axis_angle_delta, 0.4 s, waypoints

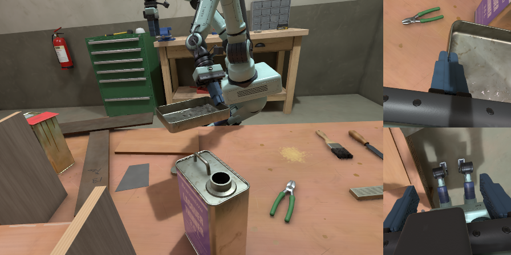R 363 3 486, 0 0 -100, 0 -100 0, 94. L 30 594 284, -32 59 -74, 87 50 2, 2. Camera 41 1247 520, 12 -89 -45, -99 -9 -8

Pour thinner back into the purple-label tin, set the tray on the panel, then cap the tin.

right position: 0.0 0.0 0.0
left position: 7.0 -7.4 -5.4; rotation: -0.02 -0.04 -1.00 13.9; gripper: 0.0
